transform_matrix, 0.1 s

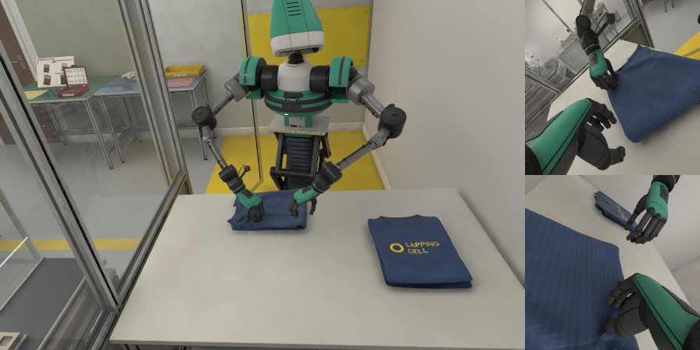R 458 -78 38, 0 1 -100, 27 96 1, 20, tips 15 29 125, 21 64 125, 4 65 125, -12 65 122, -28 67 110. L 464 136 104, 1 0 -100, -18 98 0, 42, tips 15 -18 124, 21 -75 125, 4 -75 126, -13 -76 122, -28 -77 109. Base. Camera 1531 414 977, -78 -32 -53, -33 94 -8
right matrix: -0.964 0.268 0.000 0.458 0.268 0.963 0.009 -0.078 0.003 0.009 -1.000 0.038; gripper: 0.020; thumb: 0.015 0.029 0.125; index: 0.021 0.064 0.125; middle: 0.004 0.065 0.125; ring: -0.012 0.065 0.122; little: -0.028 0.067 0.110
left matrix: -0.983 -0.182 0.008 0.464 -0.182 0.983 0.002 0.136 -0.008 0.000 -1.000 0.104; gripper: 0.042; thumb: 0.015 -0.018 0.124; index: 0.021 -0.075 0.125; middle: 0.004 -0.075 0.126; ring: -0.013 -0.076 0.122; little: -0.028 -0.077 0.109
base: 0.000 0.000 0.000

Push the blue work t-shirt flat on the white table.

right matrix: -0.963 0.269 0.003 0.464 0.269 0.963 0.008 -0.099 0.000 0.009 -1.000 0.037; thumb: 0.015 0.029 0.124; ring: -0.012 0.066 0.122
left matrix: -0.983 -0.182 0.008 0.463 -0.182 0.983 0.002 0.136 -0.008 0.000 -1.000 0.104; middle: 0.004 -0.074 0.126
